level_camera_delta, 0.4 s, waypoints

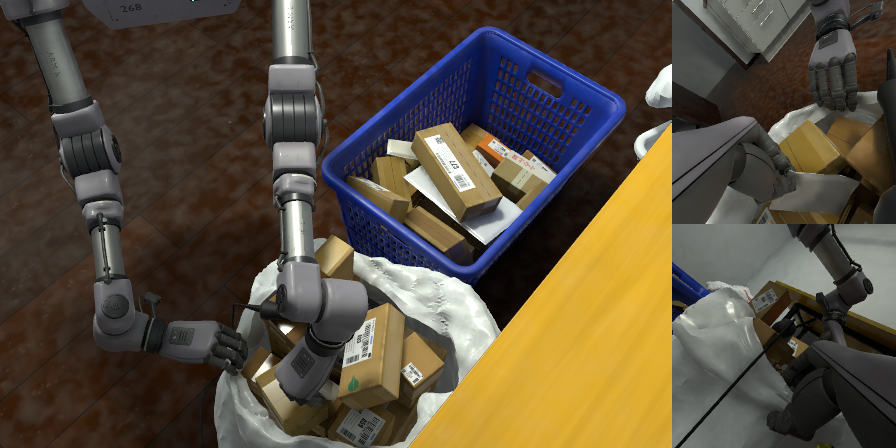R -185 1214 509, 61 79 -11, 79 -61 -5, 23, tips 15 24 125, 22 62 126, 5 61 125, -12 61 122, -32 66 109. L -45 1145 424, 19 98 1, 80 -16 58, 0, tips 15 -37 125, 21 -52 126, 5 -50 126, -11 -47 122, -28 -48 110. Base. Camera 1551, 0 84 55, 100 0 0

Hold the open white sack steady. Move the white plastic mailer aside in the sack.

R499496501500498500481t500512499i499490499m500492500r501491500l502491500 L500500500t502483494i499512495m500504498r500500500l500500500 B500500500
